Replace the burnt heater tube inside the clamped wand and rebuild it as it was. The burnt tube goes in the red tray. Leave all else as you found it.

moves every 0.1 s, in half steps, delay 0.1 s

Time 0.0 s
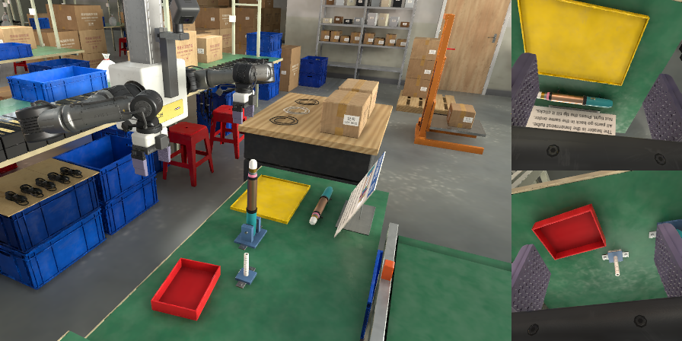C526 R425613483500600500541500591094e345584492 L488611594500600500541500591094e510578672

hold
R500496500 L500496500
R500484500e500484500 L500484500e500484500
R500468500e500466500 L500466500e500466500
R501454498e500454500 L501452498e500454500
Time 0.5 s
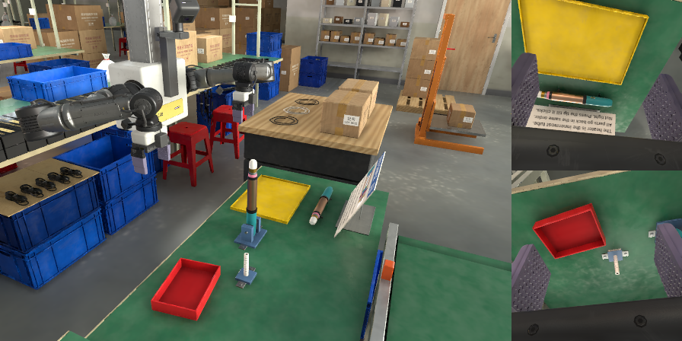C526 R425610483500600500541500591094e345583492 L488608594500600500541500591094e510576672

R500446500e503452499 L500446500e498450499
R500448500e503456499 L500450500e498454499
R500460500e500462500 L500460500e500462500
R500462500e500462500 L500462500e500462500
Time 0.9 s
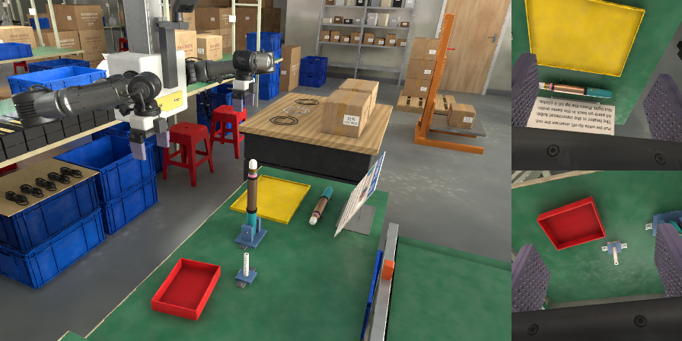C526 R425600483500600500541500591094e346573492 L488598594500600500541500591094e509566672

R500462500e500460500 L500462500e500460500
R500460500e500460500 L500462500e500460500
R500462500e500462500 L500464500e500462500
R500464500e500462500 L500464500e500464500
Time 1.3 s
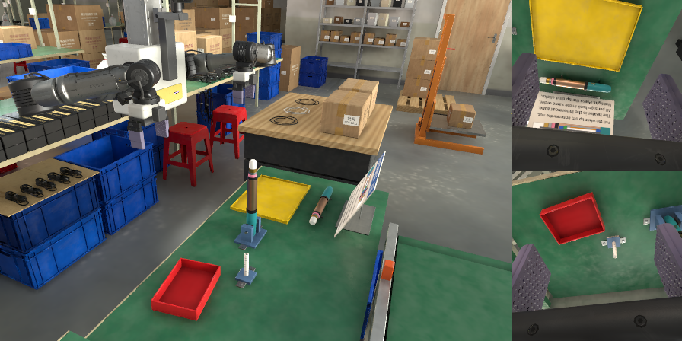C526 R425592483500600500541500591094e346565492 L488590594500600500541500591094e509558672

R500472500e498466499 L500470500e502468501
R500484500e497476501 Le502478501
hold
hold
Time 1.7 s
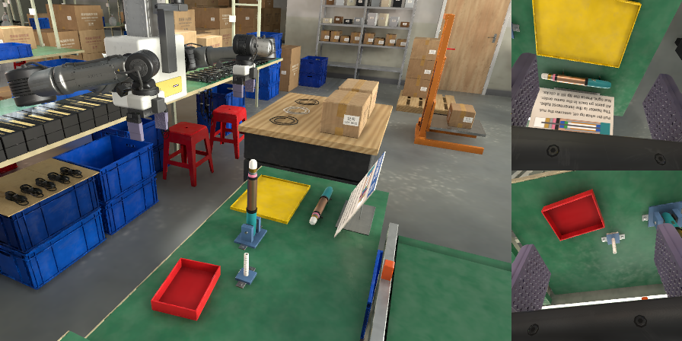C526 R425587483500600500541500591094e345558492 L488585594500600500541500591094e510552672

hold
L500496500
hold
B500495500
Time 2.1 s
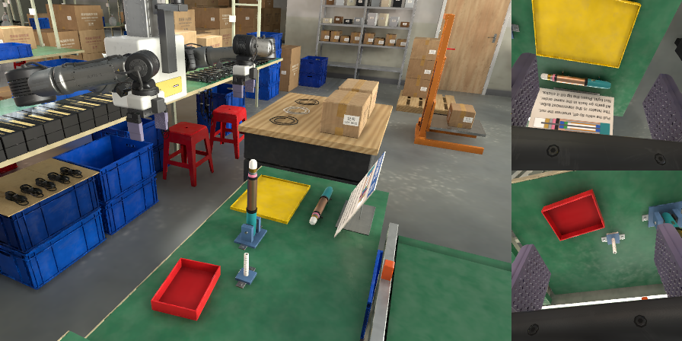C526 R425587483500600500541500591094e345558492 L488585594500600500541500591094e510552672

B500485500
B500473500
B500461500
B500451501
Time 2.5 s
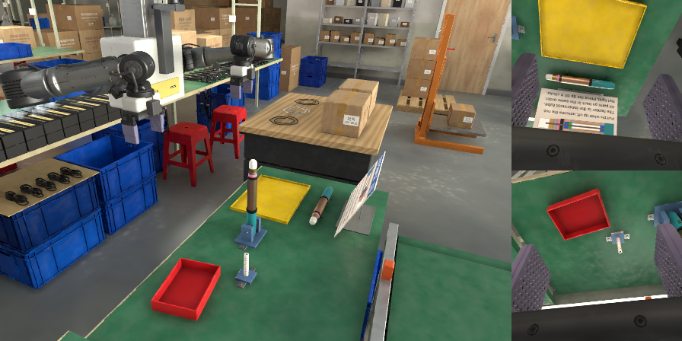C526 R422587476500600500541500591094e343558487 L485585588500600500541500591094e507552667

B500443501
B500437501
B500433500
B499431500
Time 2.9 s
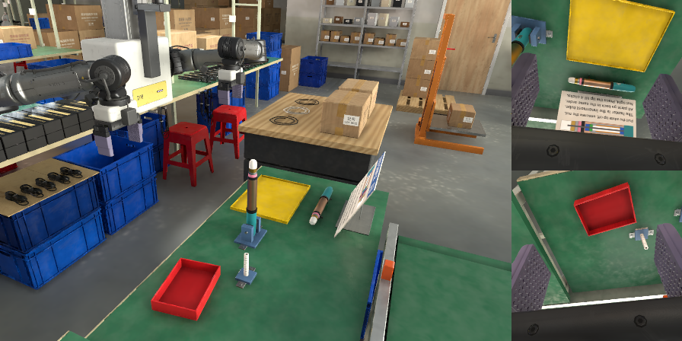C526 R412587454500600500541500591094e334558466 L475585566500600500541500591094e498552646

B499432501
B500436501
B500441501
B500447500
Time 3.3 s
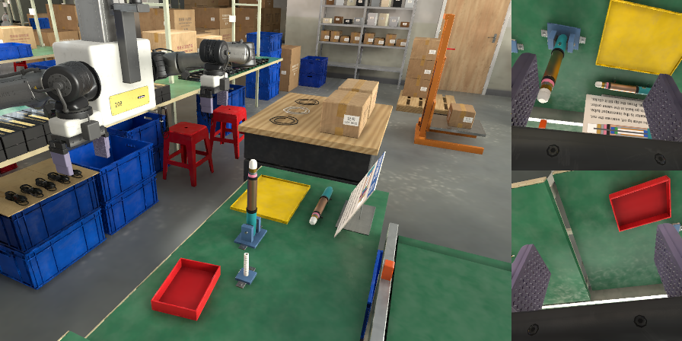C526 R401587428500600500541500591094e323558440 L463585540500600500540500591094e486552621

B500455500
B500466500
L502500504 B499478501
B499490500
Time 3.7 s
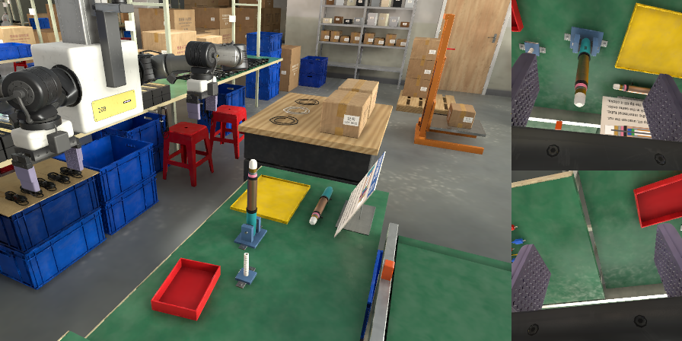C526 R393587412500600500540500591094e315558422 L456585524500600500540500591094e478551603

hold
hold
hold
hold
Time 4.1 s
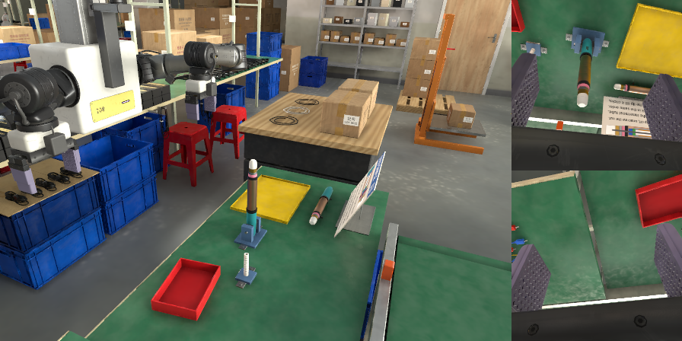C526 R393587412500600500540500591094e313558420 L456585523500600500540500591094e477552601

hold
hold
hold
R505512493 L516510494500508500462
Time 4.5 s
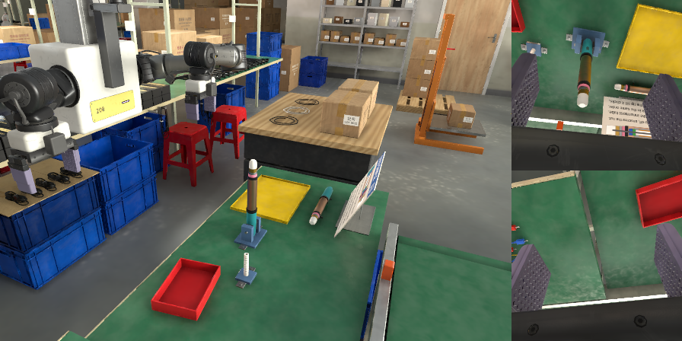C526 R393587412500600500540500591094e313558420 L456585523500600500540500591094e477552601

R511526488 L536522486500518500500
R522548476 L566538475500532500500
R531568466 L589552467500546500500
R537586457 L605562461498554499500
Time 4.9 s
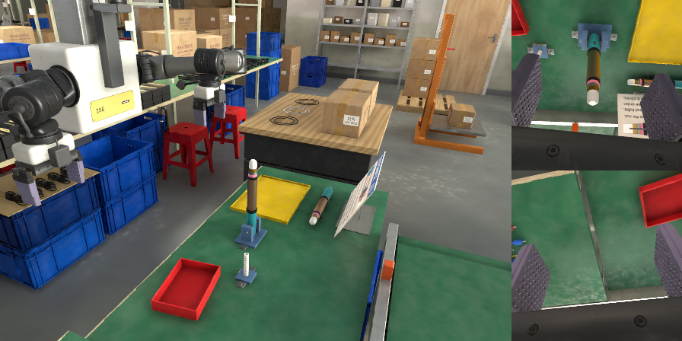C526 R396594408500600500540500591094e315558420 L465590520500600500555500583084e477555600

R538588456 L609564459498556499500
R538588456e546510490 L608564460498556499500e491530460
R535578461 L601560463499552497500e489526453
R527560472 L578546472499540497500e489520456
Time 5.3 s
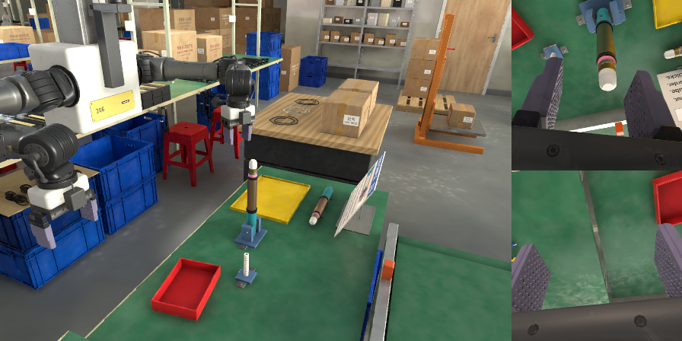C526 R404612399499600500540500591094e324558418 L487604511499600500583501555056e476563593

R518536481 L551532479498526499500e490514469
R507518490 L524516490498514499500
hold
hold
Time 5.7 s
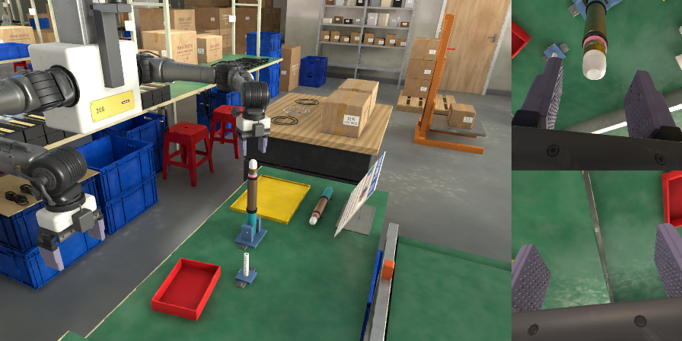C526 R407619395500600500540500591094e329559417 L497609508499600500592501540056e474566586

L501500498
hold
hold
L501512496500500500483
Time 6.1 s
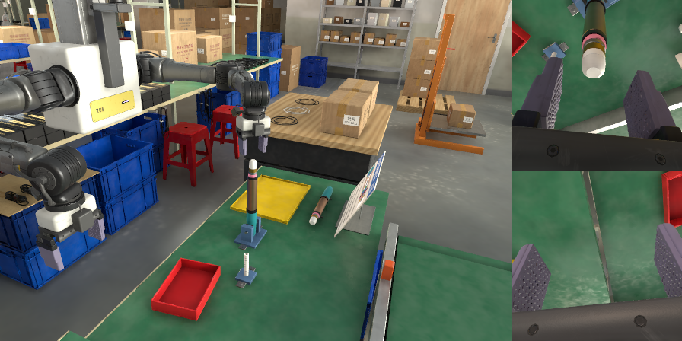C526 R407619395500600500540500591094e329559417 L497609508500600500592500540056e474566586

L502526490
L502538487
L502542490
L502540494
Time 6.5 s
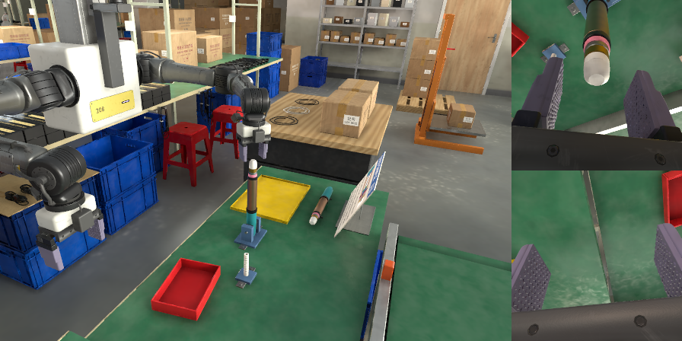C526 R407619395500600500540500591094e329559417 L497615506500600500592500540051e474569584

L501532498500498500468
L500518500
L500508500500500500500
hold
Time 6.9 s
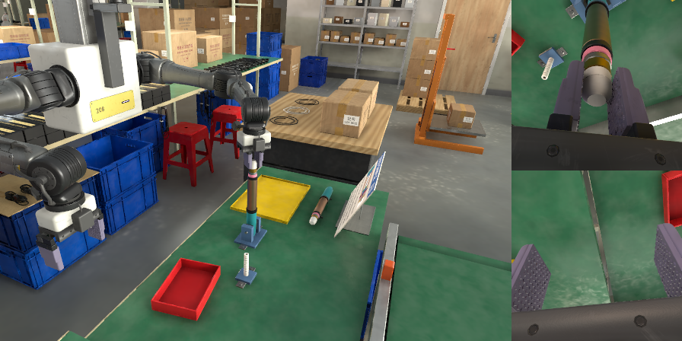C526 R407619395500600500540500591094e329559417 L497620505500600500591500541024e473572583

L500500500
L500492500
L500484500
L498470499
L500458500
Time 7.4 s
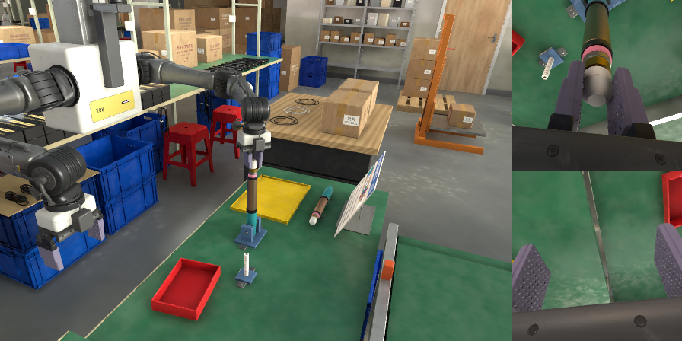C526 R407619395500600500540500591094e329559417 L497620505500600500591500541023e473572583

L501450506500504500500
L505454518500508500500e509470518
L514468546500518500500e516478547
L526488579500530500500e524492578
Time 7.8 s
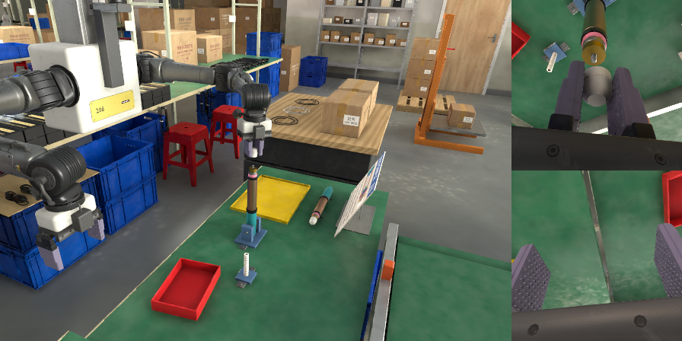C526 R407619395500600500540500591094e329559417 L498610508500600500593500537023e474567585

L535500604500542500500e525502600
L537508616502550501500e522504608
L535532614502554501500e514514607
L532560605500554500500
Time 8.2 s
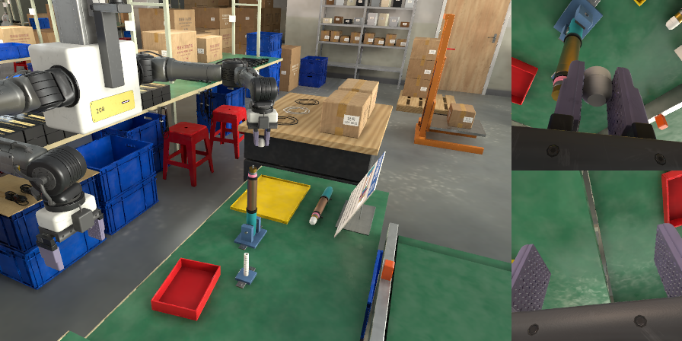C526 R407619396500600500540500591094e329559417 L506612532500600500600500501023e479567610

R500500500 L526594579500550500500
L517616553500544500500
L510628531500540500500
L507628522500536500500e490556510
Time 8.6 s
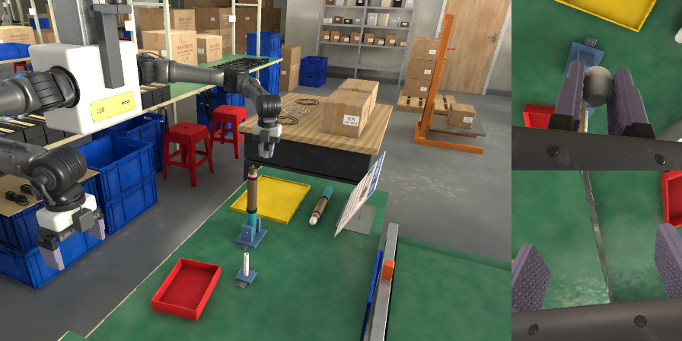C526 R407619396500600500540500591094e329559417 L510631544500600500596500471023e479576619

L507630522501534498500e490556500
L507628522501534498500e488558496
L505626521500532500500e486560493
L505618518498530499500e485556487
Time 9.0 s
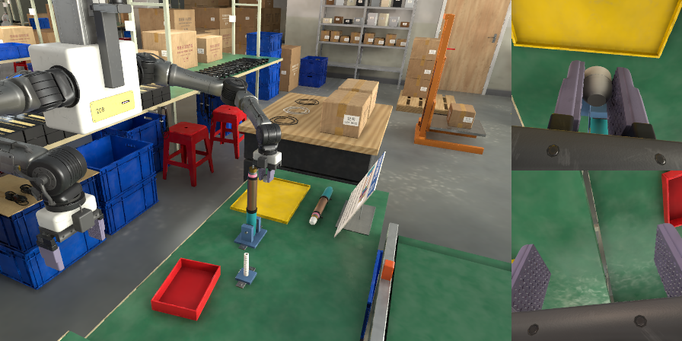C526 R407619396500600500540500591094e329559417 L511658549500600500586501448023e477588620

L505608513498524499500
L503594509500516500500
L502578504500508500500
L502562501
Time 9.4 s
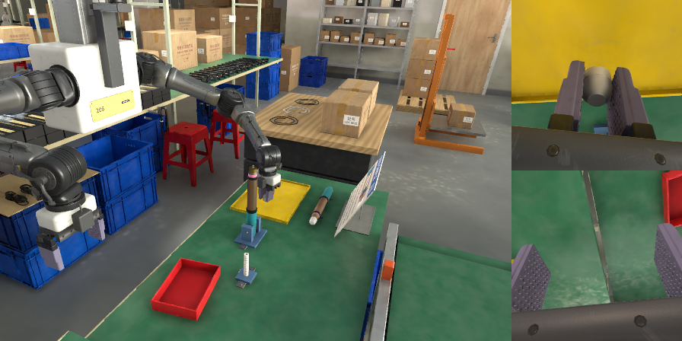C526 R407619396500600500540500591094e329559417 L512680552499600500577501436023e474600616

L500542500
L500524500
L500510500
hold
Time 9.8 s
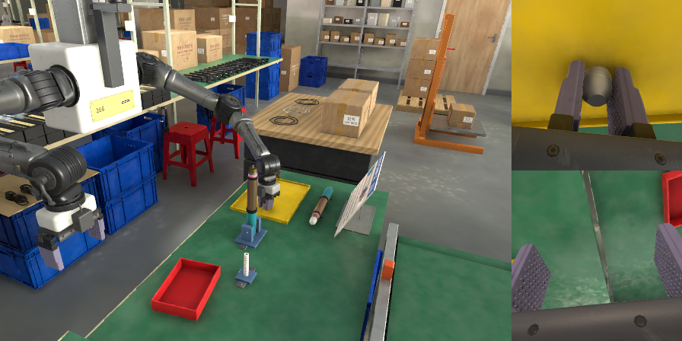C526 R407619396500600500540500591094e329559417 L512687552499600500576500435023e471605613

L500504500
hold
L500504500500500500516
hold
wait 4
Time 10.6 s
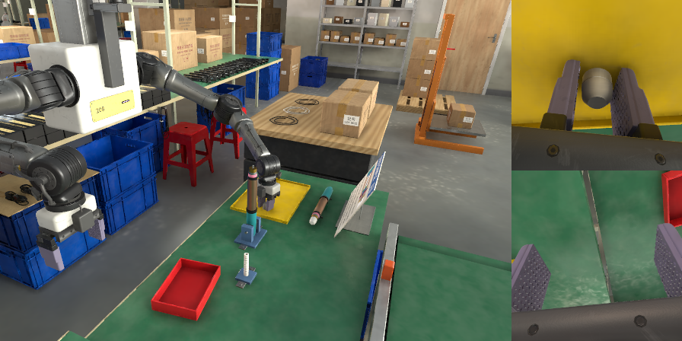C526 R407619396500600500540500591094e329559417 L512688552499600500576500435035e471606612

L500496500
L500482500
L500464500
L501438498500502500500e517464521
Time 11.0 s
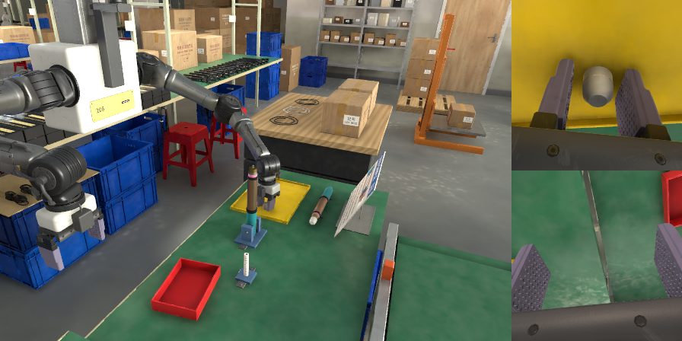C526 R407619395500600500540500591094e329559417 L512687552500600500576500435039e471605613

L501418498500508500500e521450526
L500404493500522500500
L496400488500536500500
L494390481500546500500
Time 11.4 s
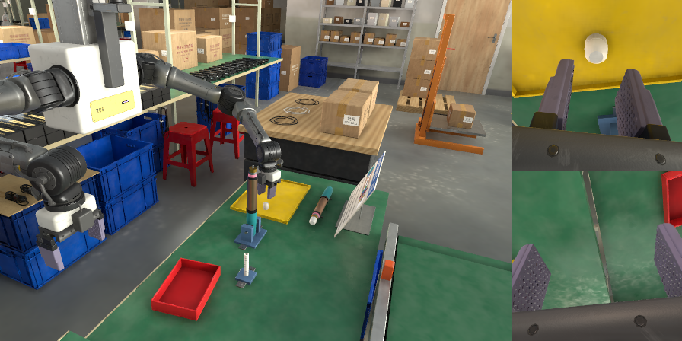C526 R407619396500600500540500591094e329559417 L512671551500600500571500430039e475596618

L492382480500554500500
L493376478500558500500e514432505
L493376478500560500500e513432495
L493376475502560501500e510432490
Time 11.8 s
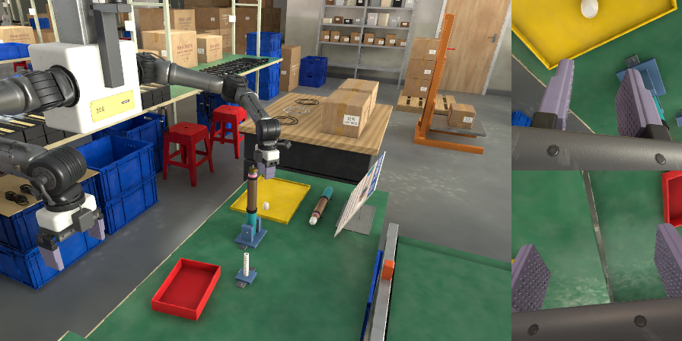C526 R407619396500600500540500591094e329559417 L510643547500600500536499407039e479580620

L490380469502564501500
L485390448500576500500
L476406425500588500500
L467440400500592500500
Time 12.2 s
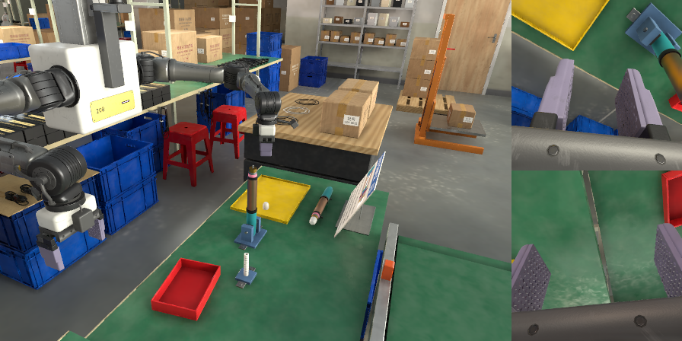C526 R407619396500600500540500591094e329559417 L508622540500600500494500400039e480570616

L463470384500592500500e488484394
L462492383500588500500e482492390
L465500393500578500500e475498395
L475506420500556500500e477502421
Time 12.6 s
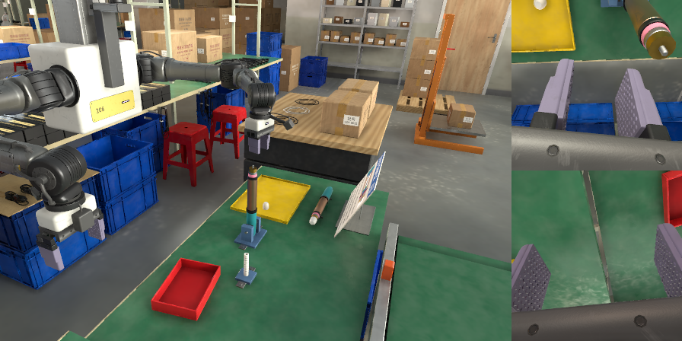C526 R407619395500600500540500591094e329559417 L501613518500600500434500425039e477566596

L484504450500536500500
L493500478500518500500
L497500493
hold
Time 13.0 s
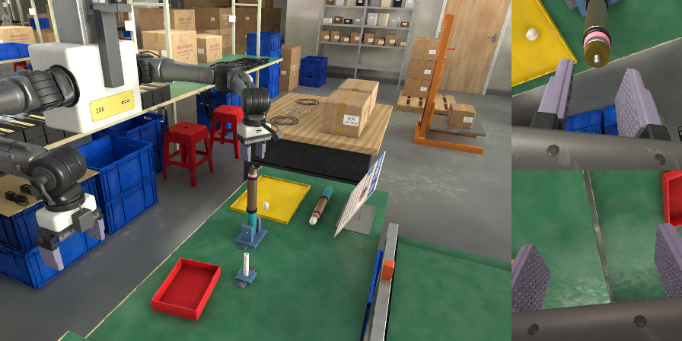C526 R407619395500600500540500591094e329559417 L497614505500600501415500448039e473566583

hold
L500512500498504499500
L503526499498506499500
L502536501500508500500
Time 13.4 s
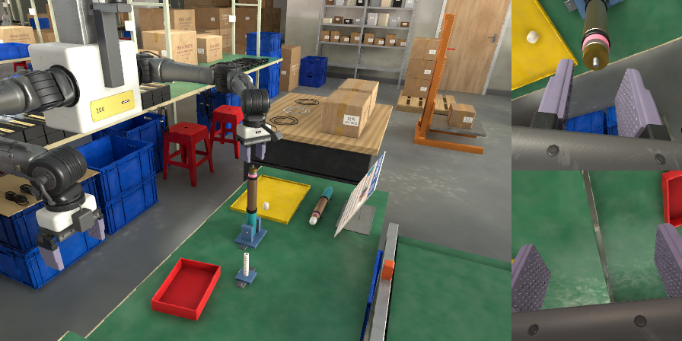C526 R407619395500600500540500591094e329559417 L497615505500600500413500450039e473567583

L500540500500506500500
L500538500
L500530500500502500475
L500516500
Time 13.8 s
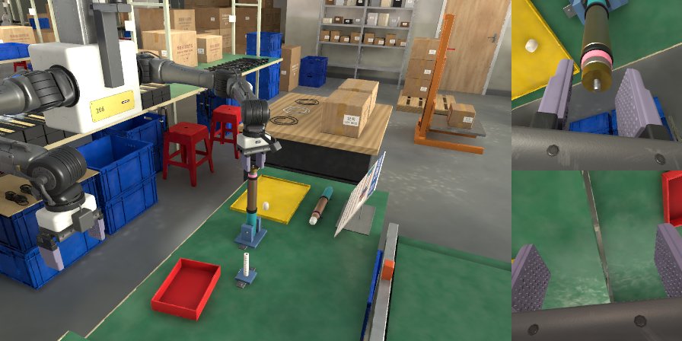C526 R407619395500600500540500591094e329559417 L497623505500600500412500453039e473572583

L500506500500500500500
hold
hold
hold
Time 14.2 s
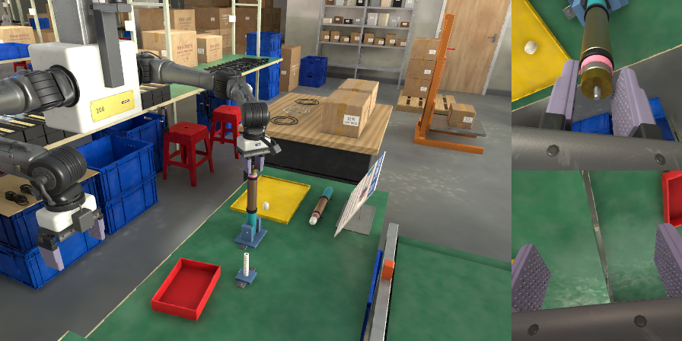C526 R407619395500600500540500591094e329559417 L497624505500600500412500453027e473573583

hold
hold
L500500500500492500500
L500500500500450500500
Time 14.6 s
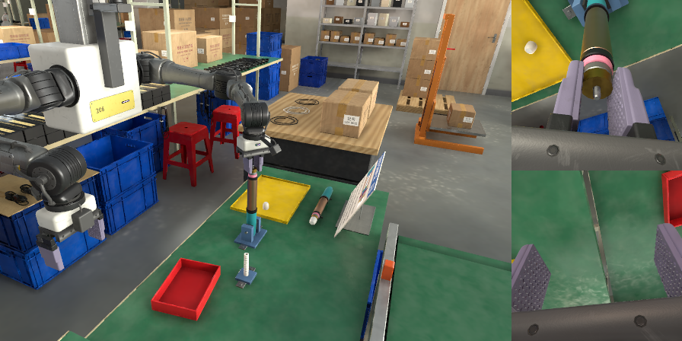C526 R407619395500600500540500591094e329559417 L497624505500600500412500453024e473573583

L500500500500406500500e500496500
L500498500500382500500
L500498500500378500500
L500498500500376500500e500500500
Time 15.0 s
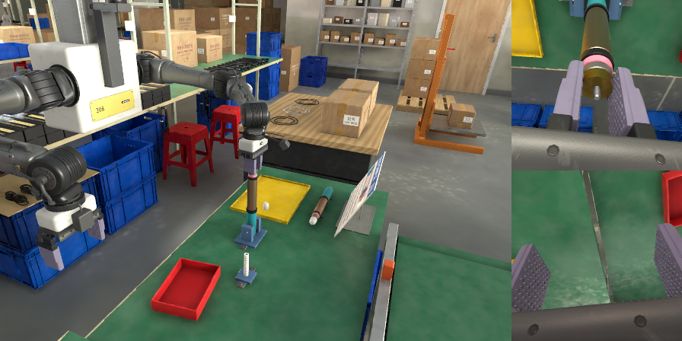C526 R407619395500600500540500591094e329558417 L497624505500600500460500409024e473572583

L501498498500378500500
L500498500500378500500
L500498500500378500500e500500500
L500498500500376500500
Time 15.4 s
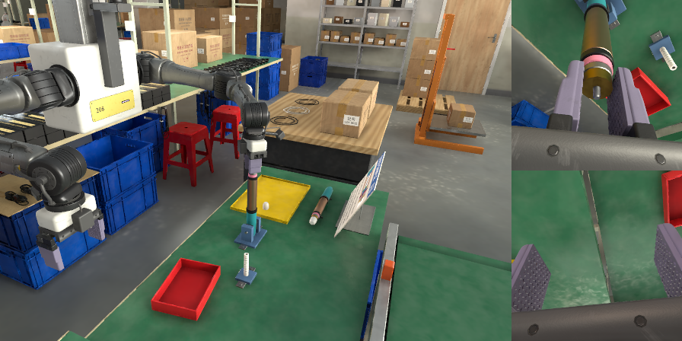C526 R407619396500600500540500591094e329559417 L497624505500600500545500411024e473573583

L500498500500376500500e500498500
L500498500500378500500
L500498500500378500500e500500500
L500498500500378500500
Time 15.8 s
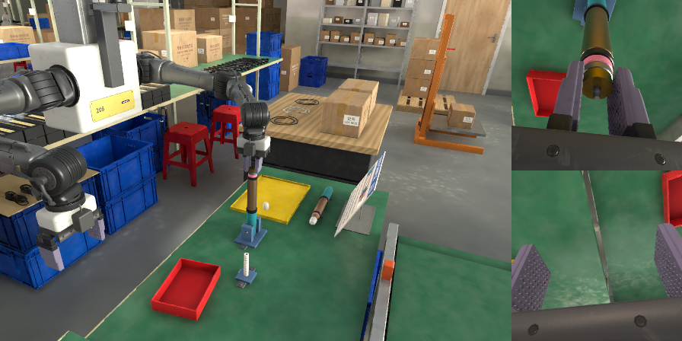C526 R407619396500600500540500591094e329559417 L497624505500600500598500478024e473573583

L500498500500378500500e500500500
L500498500500376500500
L500498500500378500500e501496503
L500498500500378500500
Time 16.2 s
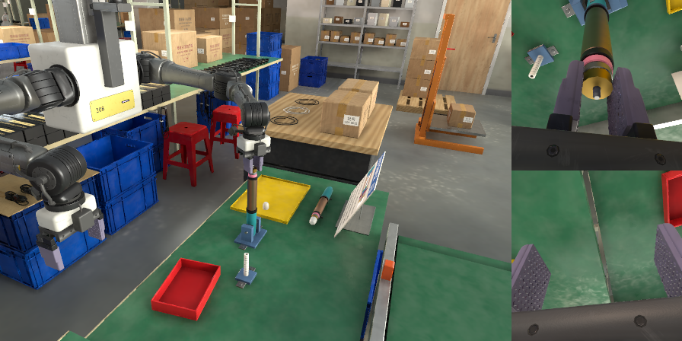C526 R407619395500600500540500591094e329559417 L497624505500600500571500570024e473574583

L500498500500378500500
L500498500500376500500
L500498500500376500500e499500504
L500498500500378500500
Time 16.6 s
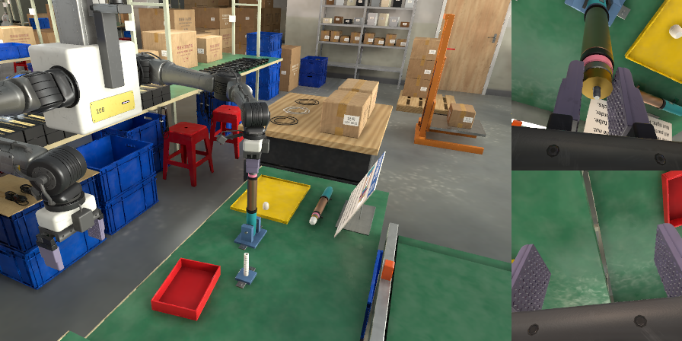C526 R407619396500600500540500591094e329559417 L497624505500600500502500600024e473574583

L500498500500378500500
L500498500500378500500e500502500
L500498500500378500500
L500498500500378500500e501496503
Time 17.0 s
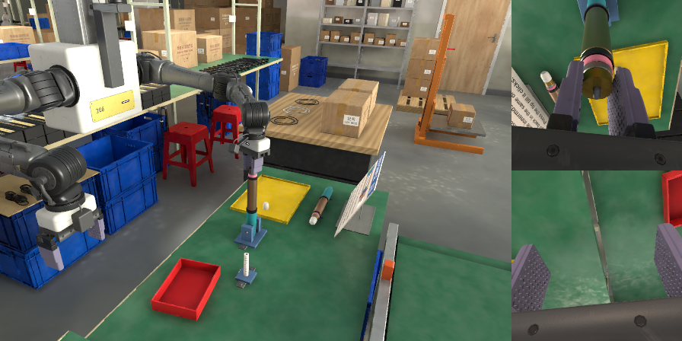C526 R407619396500600500540500591094e329559417 L497624505500600500424500565024e473575583

L500498500500384500510
L500498500500426500507
L501500498500472500500
hold
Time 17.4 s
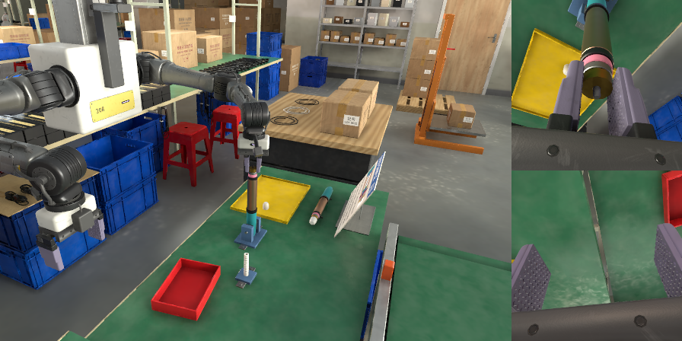C526 R407619396500600500540500591094e329559417 L497624505500600500400500506024e473575583

L500500500500500500500
hold
L500500500500508500500
L500500500500550500500
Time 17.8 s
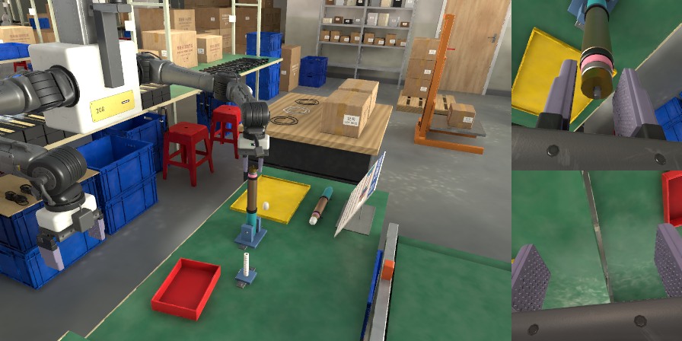C526 R407619396500600500540500591094e329559417 L497624505500600500400500505034e473575583

L500500500500594500500
L500500500500618500500e501490503
L500500500500622500500
L500498500500622500500
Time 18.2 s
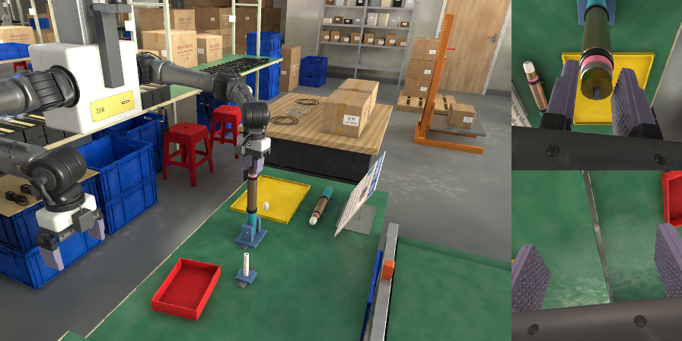C526 R407619395500600500540500591094e329559417 L497624505500600500425500566031e473575583

L500500500500622500500
L500500500500624500500e500494500
L500500500500624500500
L500498500500624500500
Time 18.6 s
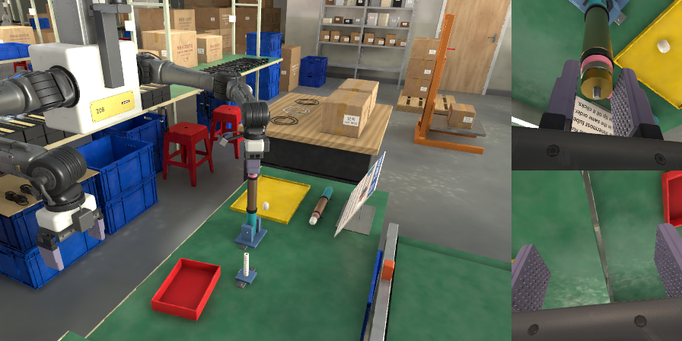C526 R407619396500600500540500591094e329559417 L497624505500600500504500600031e473574583

L500500500500622500500
L500500500500622500500e500494500
L500500500500622500500
L500500500500624500500
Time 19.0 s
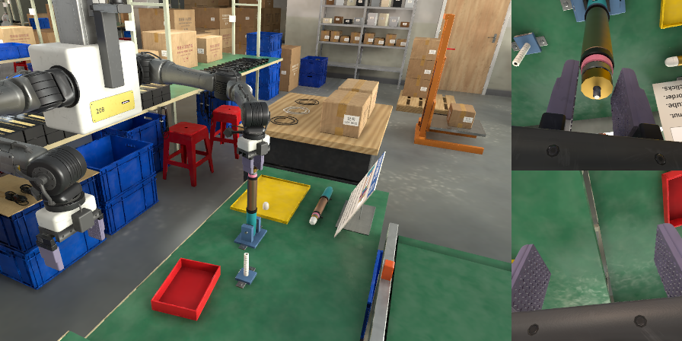C526 R407619396500600500540500591094e329559417 L497624505500600500579500561031e473574583

L500500500500624500500e500496500
L500500500498624499500
L500500500498624499500
L500502500500622500500
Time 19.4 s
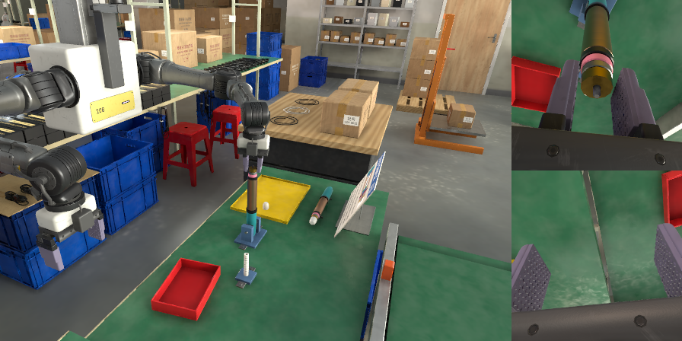C526 R407619396500600500540500591094e329559417 L497624505500600499594500466031e473573583

L500500500501622498500e499496497
L500500500501624498500
L500498500500624500500
L500500500500622500500e501494498
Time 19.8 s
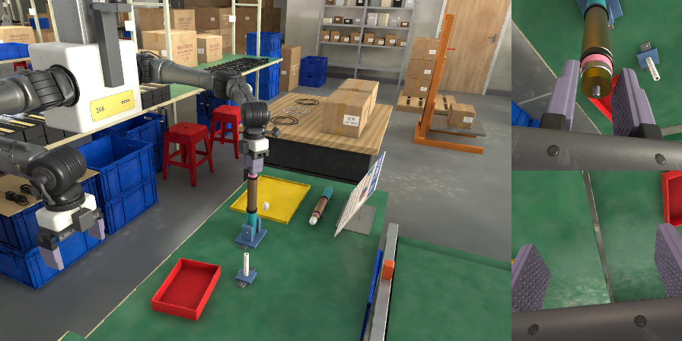C526 R407619395500600500540500591094e329559417 L498624505500600500543500410031e473573583

L500500500500622500500
L500500500500624500500
L500500500500624500500
L500500500500622500500e500496500
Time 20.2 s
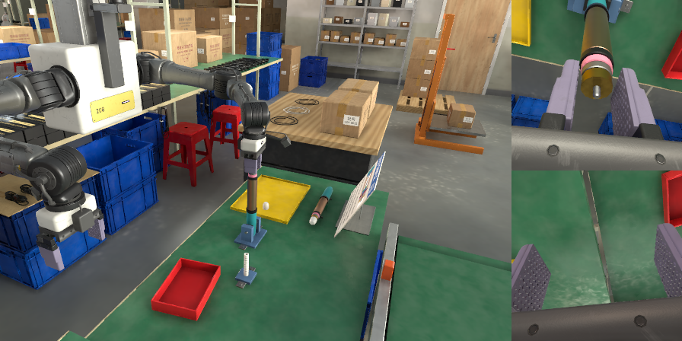C526 R407619396500600500540500591094e329559417 L497624505500600500457500410031e473573583

L500500500500614500482
L501500498500574500500
L500502500500530500500
hold
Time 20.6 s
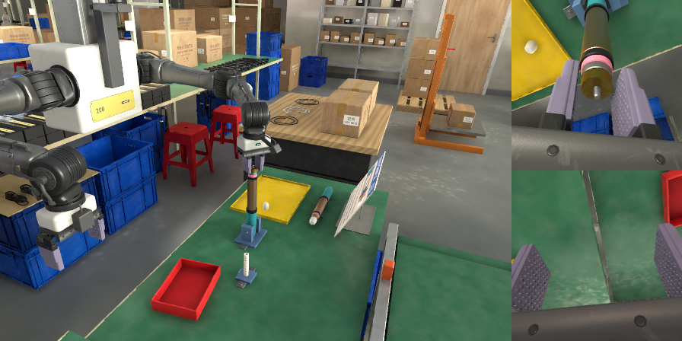C526 R407619395500600500540500591094e329559417 L498624505500600500411500454031e473572583

hold
hold
hold
hold
L500500500500450500500
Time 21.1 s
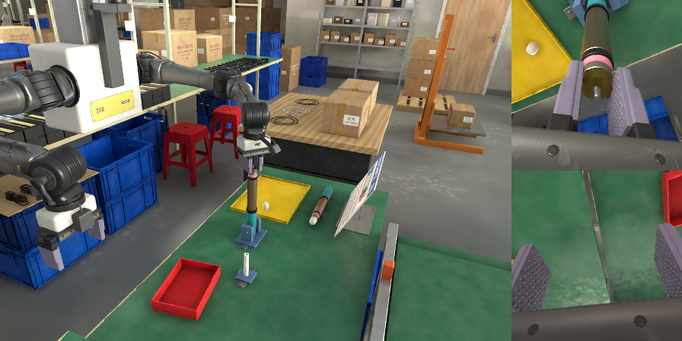C526 R407619395500600500540500591094e329559417 L497624505500600500411500455024e473572583

L500500500500402500500e500498500
L500500500500378500500
L500500500500378500500
L500500500500376500500e500500500
